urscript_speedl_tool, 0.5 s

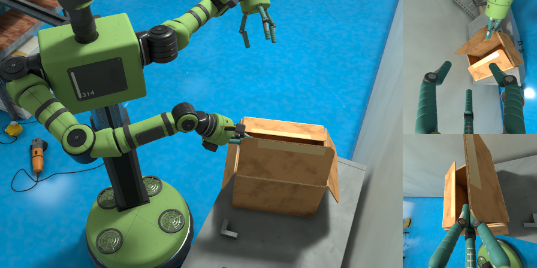R 133 939 740, 80 59 11, 11 4 -99, 2. L 169 722 931, 20 63 -75, -91 41 10, 79. Camera 1236, -1 77 63, 100 1 0

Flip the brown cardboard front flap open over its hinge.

speedl(in_tool([-0.034, 0.186, -0.031, -0.27, -0.19, 0.04]), a=5) # right
rq_move(240) # right
speedl(in_tool([-0.068, 0.030, 0.189, 0.20, -0.40, -0.46]), a=5) # left
rq_move(162) # left
